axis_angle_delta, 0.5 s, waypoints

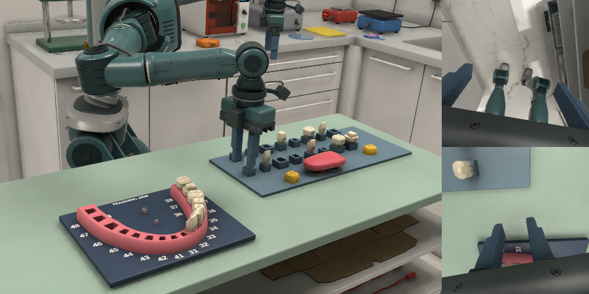R 298 -574 92, -1 -1 -100, 65 -76 0, 30. L 454 112 160, 0 0 -100, 0 -100 0, 110. Base. Camera 156 -1611 560, 8 92 -39, 100 -7 5

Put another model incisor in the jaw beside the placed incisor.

right position: 6.7 11.8 -1.2; rotation: 0.01 -0.01 -1.00 10.2
left position: 0.0 0.0 0.0
base: 0.0 0.0 0.0
